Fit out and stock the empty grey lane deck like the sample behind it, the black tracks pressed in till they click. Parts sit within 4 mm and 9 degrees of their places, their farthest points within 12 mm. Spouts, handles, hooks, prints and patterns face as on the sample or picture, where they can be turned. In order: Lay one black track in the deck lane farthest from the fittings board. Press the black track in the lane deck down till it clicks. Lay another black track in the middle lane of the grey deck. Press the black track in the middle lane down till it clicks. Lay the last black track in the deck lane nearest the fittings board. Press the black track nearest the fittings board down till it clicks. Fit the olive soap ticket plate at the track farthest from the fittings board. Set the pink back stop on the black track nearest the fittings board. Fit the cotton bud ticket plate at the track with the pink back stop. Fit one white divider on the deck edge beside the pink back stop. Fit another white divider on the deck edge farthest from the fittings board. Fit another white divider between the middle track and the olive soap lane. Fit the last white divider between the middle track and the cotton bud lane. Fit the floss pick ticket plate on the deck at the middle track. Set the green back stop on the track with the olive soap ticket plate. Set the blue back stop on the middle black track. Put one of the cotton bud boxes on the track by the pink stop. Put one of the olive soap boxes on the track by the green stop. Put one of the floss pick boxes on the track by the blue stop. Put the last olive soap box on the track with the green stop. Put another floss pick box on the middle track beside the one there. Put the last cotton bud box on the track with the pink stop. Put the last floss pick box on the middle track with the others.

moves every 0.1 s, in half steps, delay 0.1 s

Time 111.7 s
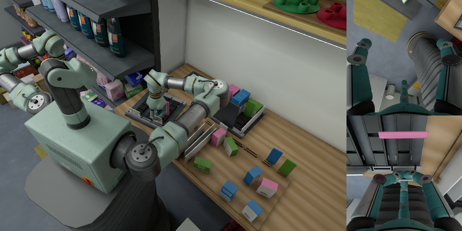C549 R478711434500600499549499413001t500492646i506502646m490505647e538641399 L371681459500600500598500522142t500582647i571459647m429459647e307643438

R499502494490502510500
R499502494490502510500
R499502494490502510500i486497493m515490491
R499506494493502509500
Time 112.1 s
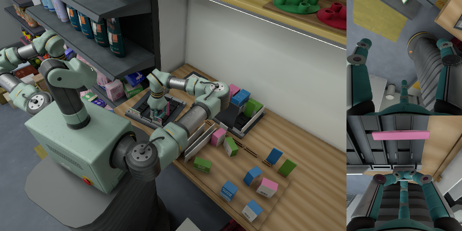C549 R478712433495600494548497412001t500492646i506502646m490505647e539643398 L371681459500600500598500522142t500582647i571459647m429459647e307643438

R500508497
R500512497i488494492m515492491
R500514497
hold
